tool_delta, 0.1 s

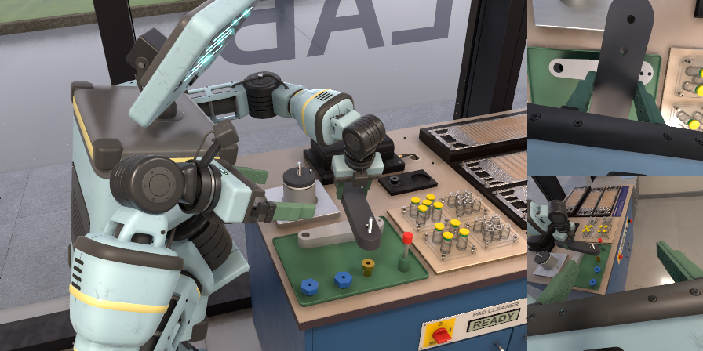R 3 410 615, 78 42 47, 53 -4 -85, 110. L 180 713 1056, -4 94 33, 100 1 9, 52. Base. Camera 860, -3 52 85, 100 5 0

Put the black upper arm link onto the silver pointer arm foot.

R500500500500500500500 L521492497511500468490 B500500500
